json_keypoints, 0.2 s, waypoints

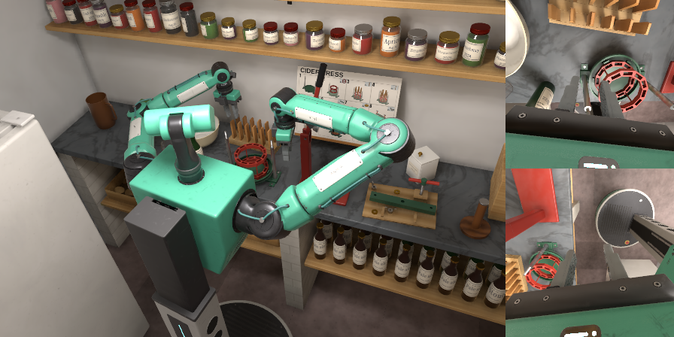R 381 -144 360, -1 0 -100, -95 -31 1, 42. L 628 258 247, 3 -8 -100, -2 -100 8, 31. Base. Camera -611 -712 1341, 60 44 -67, 50 -86 -11
{"right": {"points": [381.6, -143.5, 480.0, 409.8, -134.2, 359.7, 351.3, -153.3, 360.2]}, "left": {"points": [623.8, 267.8, 366.0, 627.2, 232.3, 248.6, 628.1, 283.4, 244.4]}, "base": [0.0, 0.0, 0.000]}

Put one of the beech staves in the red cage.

{"right": {"points": [381.5, -143.6, 479.9, 409.8, -134.3, 359.7, 351.3, -153.3, 360.2]}, "left": {"points": [666.0, 224.1, 332.9, 660.4, 192.4, 214.5, 660.1, 243.6, 211.9]}, "base": [-0.1, 0.1, 0.000]}
